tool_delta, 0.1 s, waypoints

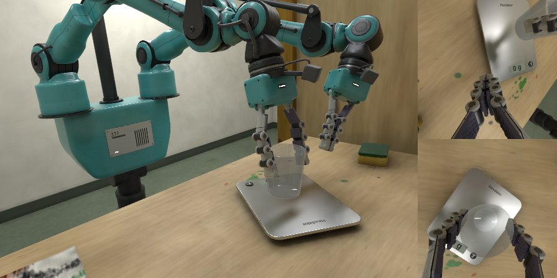R 126 196 475, 14 97 -21, -82 0 -57, 73. L 252 208 599, -39 89 -24, -89 -43 -17, 0. Camera 301, -2 28 96, 100 8 0

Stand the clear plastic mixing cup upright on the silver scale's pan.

R505482521502501497498 L501500500500500500500
